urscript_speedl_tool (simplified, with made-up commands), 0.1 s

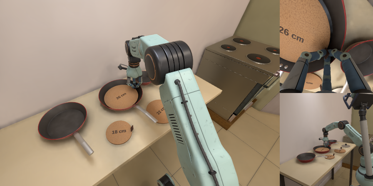R -34 532 620, -1 100 0, 78 1 63, 0, tips 0 -8 145, 6 5 146, -4 6 146. Base. Camera 571, 0 69 72, 100 0 0

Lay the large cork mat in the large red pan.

speedl(in_tool([-0.003, -0.003, 0.005, -0.04, 0.00, 0.00]), a=5)
rq_move(211)
set_thumb([0.000, 0.000, 0.000])
set_index([0.000, 0.000, 0.000])
set_middle([0.000, 0.000, 0.000])
set_base([0.000, 0.000, 0.00])
